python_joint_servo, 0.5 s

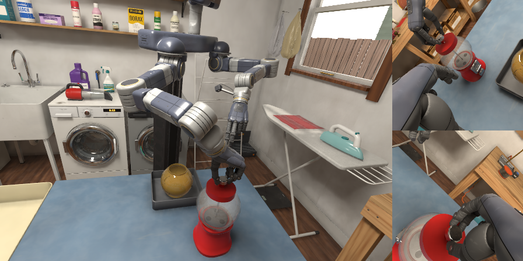R joints 67 80 -78 54 111 -84 -76, 532 -443 1090, -1 0 -100, 49 87 0, 21, tips 14 28 124, 24 65 126, 6 64 125, -10 40 62, -21 40 56. L joints -4 94 -97 83 79 -49 25, 429 -201 1111, 0 0 -100, -38 93 0, 96, tips 15 13 123, 24 -106 124, 6 -106 125, -10 -40 66, -21 -39 60. Torso joints 716. Base. Camera 715 -890 1468, -50 75 -43, 81 58 9
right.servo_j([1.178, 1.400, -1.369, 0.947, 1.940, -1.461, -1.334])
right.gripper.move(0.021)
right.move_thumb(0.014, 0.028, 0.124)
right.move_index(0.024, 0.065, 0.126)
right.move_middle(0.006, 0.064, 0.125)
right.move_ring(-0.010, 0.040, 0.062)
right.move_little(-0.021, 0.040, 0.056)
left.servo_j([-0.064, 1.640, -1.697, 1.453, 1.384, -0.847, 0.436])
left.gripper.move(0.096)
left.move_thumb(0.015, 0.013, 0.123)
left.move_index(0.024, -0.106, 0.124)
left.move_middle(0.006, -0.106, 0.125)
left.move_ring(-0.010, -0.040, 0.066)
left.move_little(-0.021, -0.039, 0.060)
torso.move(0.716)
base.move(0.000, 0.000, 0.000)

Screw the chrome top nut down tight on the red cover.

right.servo_j([1.427, 1.449, -1.565, 1.475, 1.526, -0.906, -0.136])
right.gripper.move(0.006)
right.move_thumb(0.018, 0.050, 0.117)
right.move_index(0.022, 0.052, 0.122)
right.move_middle(0.006, 0.055, 0.121)
right.move_ring(-0.010, 0.041, 0.057)
right.move_little(-0.021, 0.041, 0.052)
left.servo_j([-0.064, 1.634, -1.701, 1.448, 1.381, -0.842, 0.432])
left.move_middle(0.006, -0.107, 0.125)
left.move_little(-0.022, -0.039, 0.059)
torso.move(0.718)
